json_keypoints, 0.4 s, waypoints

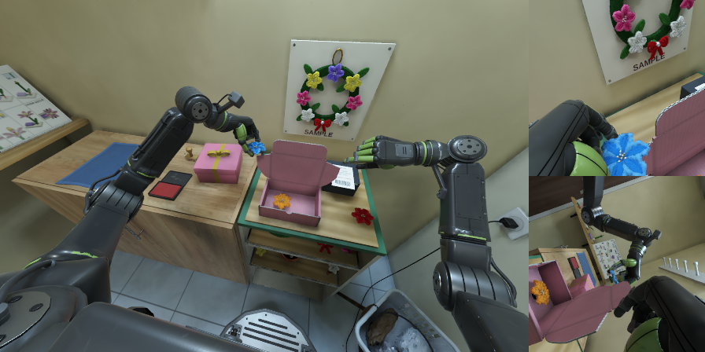R 547 -153 999, 37 62 -70, -38 78 49, 30, tips 15 15 124, 15 78 126, 6 43 74, -10 40 66, -21 39 60. L 549 154 1008, -4 -43 -90, -99 14 -2, 25, tips 16 -18 124, 16 -71 125, 6 -45 63, -10 -42 56, -22 -42 51. Base. Camera 102 19 1346, 69 16 -71, 22 -97 0
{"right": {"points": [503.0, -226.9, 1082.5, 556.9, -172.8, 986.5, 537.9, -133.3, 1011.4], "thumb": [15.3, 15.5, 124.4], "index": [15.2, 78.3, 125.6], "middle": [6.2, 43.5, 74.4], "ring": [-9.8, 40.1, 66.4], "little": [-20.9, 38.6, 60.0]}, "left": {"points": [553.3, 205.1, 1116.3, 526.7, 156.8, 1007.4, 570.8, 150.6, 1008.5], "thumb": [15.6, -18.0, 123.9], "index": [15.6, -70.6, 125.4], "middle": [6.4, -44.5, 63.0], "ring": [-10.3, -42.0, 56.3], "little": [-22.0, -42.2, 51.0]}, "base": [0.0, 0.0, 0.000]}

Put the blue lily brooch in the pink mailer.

{"right": {"points": [503.1, -227.1, 1082.3, 557.2, -173.1, 986.4, 538.1, -133.4, 1011.4], "thumb": [15.2, 15.4, 124.4], "index": [15.2, 78.4, 125.6], "middle": [6.2, 43.4, 73.8], "ring": [-9.9, 40.0, 66.8], "little": [-20.5, 38.6, 59.9]}, "left": {"points": [484.1, 149.2, 1087.9, 480.0, 97.0, 979.0, 508.7, 101.5, 979.6], "thumb": [16.1, -27.7, 122.4], "index": [16.6, -60.4, 123.7], "middle": [6.4, -44.6, 63.0], "ring": [-10.5, -42.2, 56.2], "little": [-21.6, -42.2, 50.8]}, "base": [-0.1, 0.0, 0.000]}
